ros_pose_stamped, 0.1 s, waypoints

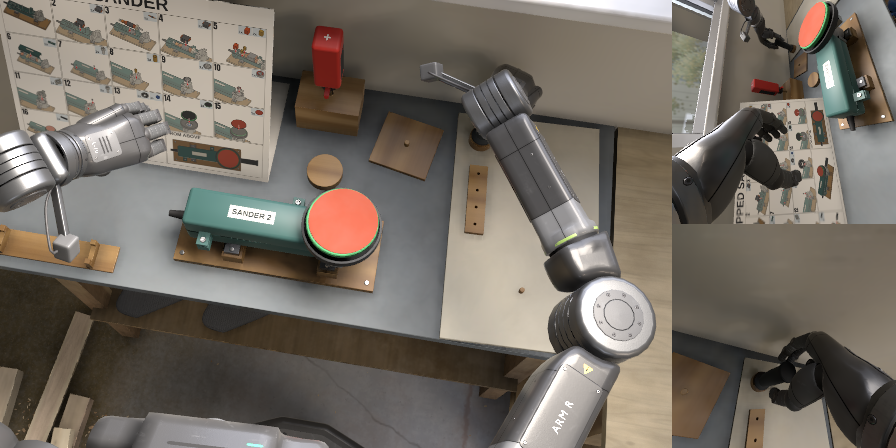R 695 -244 101, 0 0 -100, 94 -34 0, 44, tips 15 17 124, 24 76 125, 6 77 125, -10 40 66, -21 39 60. L 485 258 222, 44 25 -86, -49 87 0, 63, tips 15 -8 124, 21 -86 126, 4 -86 126, -12 -86 121, -28 -88 109. Base. Camera 72 -94 1143, 36 5 -93, 16 -99 0
right_pose: {position: {x: 0.6948, y: -0.2436, z: 0.1009}, orientation: {x: 0.820, y: 0.572, z: -0.001, w: 0.001}}
right_gripper: {position: 0.0441}
right_thumb: {thumb_x: 0.0147, thumb_y: 0.0174, thumb_z: 0.1242}
right_index: {index_x: 0.0235, index_y: 0.0764, index_z: 0.1254}
right_middle: {middle_x: 0.0062, middle_y: 0.0765, middle_z: 0.1249}
right_ring: {ring_x: -0.0099, ring_y: 0.0400, ring_z: 0.0663}
right_little: {little_x: -0.0208, little_y: 0.0388, little_z: 0.0597}
left_pose: {position: {x: 0.4853, y: 0.2585, z: 0.2223}, orientation: {x: -0.246, y: 0.934, z: 0.066, w: 0.252}}
left_gripper: {position: 0.0630}
left_thumb: {thumb_x: 0.0150, thumb_y: -0.0077, thumb_z: 0.1244}
left_index: {index_x: 0.0214, index_y: -0.0855, index_z: 0.1258}
left_middle: {middle_x: 0.0037, middle_y: -0.0857, middle_z: 0.1256}
left_ring: {ring_x: -0.0125, ring_y: -0.0861, ring_z: 0.1212}
left_little: {little_x: -0.0275, little_y: -0.0879, little_z: 0.1091}
base: {forward: 0.0000, left: 0.0000, turn_left: 0.000}

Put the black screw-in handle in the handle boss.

right_pose: {position: {x: 0.6951, y: -0.2433, z: 0.1017}, orientation: {x: 0.820, y: 0.572, z: -0.001, w: 0.000}}
right_gripper: {position: 0.0156}
right_thumb: {thumb_x: 0.0148, thumb_y: 0.0325, thumb_z: 0.1243}
right_index: {index_x: 0.0236, index_y: 0.0598, index_z: 0.1255}
right_middle: {middle_x: 0.0062, middle_y: 0.0610, middle_z: 0.1250}
right_ring: {ring_x: -0.0093, ring_y: 0.0401, ring_z: 0.0664}
right_little: {little_x: -0.0205, little_y: 0.0388, little_z: 0.0598}
left_pose: {position: {x: 0.4847, y: 0.2584, z: 0.2228}, orientation: {x: -0.240, y: 0.935, z: 0.066, w: 0.253}}
left_gripper: {position: 0.0634}
left_thumb: {thumb_x: 0.0153, thumb_y: -0.0072, thumb_z: 0.1244}
left_middle: {middle_x: 0.0037, middle_y: -0.0862, middle_z: 0.1256}
left_ring: {ring_x: -0.0125, ring_y: -0.0873, ring_z: 0.1212}
left_little: {little_x: -0.0275, little_y: -0.0878, little_z: 0.1091}
base: {forward: -0.0005, left: 0.0004, turn_left: 0.000}
